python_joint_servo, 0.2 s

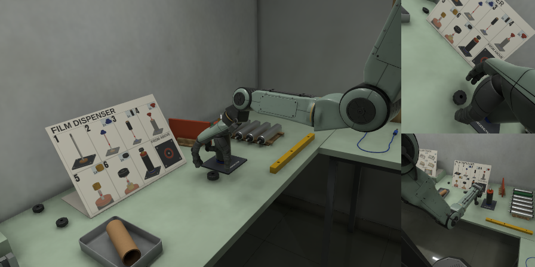R joints -41 11 79 15 -56 -26, 471 416 61, 0 0 -100, 47 88 0, 85, tips 19 4 148, 31 108 150, 8 108 150, -13 48 80. Torso joints 801. Camera -444 449 538, 93 0 -37, -3 -100 -8
arm.servo_j([-0.708, 0.200, 1.381, 0.263, -0.983, -0.452])
arm.gripper.move(0.085)
arm.move_thumb(0.019, 0.004, 0.148)
arm.move_index(0.031, 0.108, 0.150)
arm.move_middle(0.008, 0.108, 0.150)
arm.move_ring(-0.013, 0.048, 0.080)
torso.move(0.801)

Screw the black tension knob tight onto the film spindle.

arm.servo_j([-0.708, 0.203, 1.367, 0.265, -0.972, -0.455])
arm.gripper.move(0.078)
arm.move_thumb(0.019, 0.010, 0.148)
arm.move_index(0.031, 0.104, 0.150)
arm.move_middle(0.008, 0.105, 0.150)
